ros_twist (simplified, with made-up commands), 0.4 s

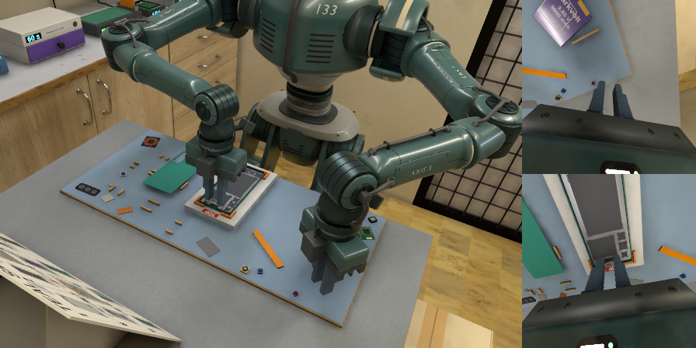R 444 -5 51, 0 0 -100, 0 100 0, 17. L 548 267 71, 0 1 -100, 59 80 1, 16. Base. Camera 996 342 616, -72 -33 -61, -46 88 8

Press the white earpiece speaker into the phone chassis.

right_twist: {linear: {x: -0.002, y: 0.000, z: -0.018}, angular: {x: 0.00, y: 0.00, z: 0.00}}
right_gripper: {position: 0.013}
left_twist: {linear: {x: 0.000, y: 0.000, z: 0.000}, angular: {x: 0.00, y: 0.00, z: 0.00}}
left_gripper: {position: 0.016}
cmd_vel: {linear: {x: 0.000, y: 0.000}, angular: {z: 0.000}}
